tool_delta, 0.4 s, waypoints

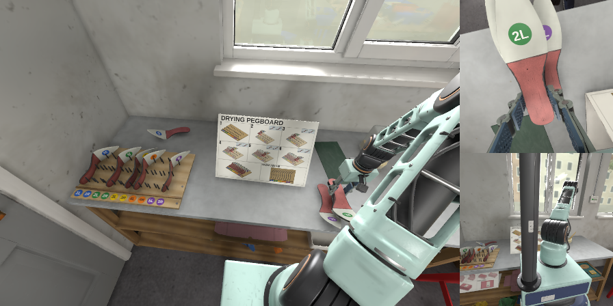R 457 696 399, 1 100 4, -100 1 5, 45. Base. Head 6 49. Camera 762, 0 75 66, 100 0 0

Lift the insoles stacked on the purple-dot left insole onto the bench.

R504434514500501500487 B500500500 E499500
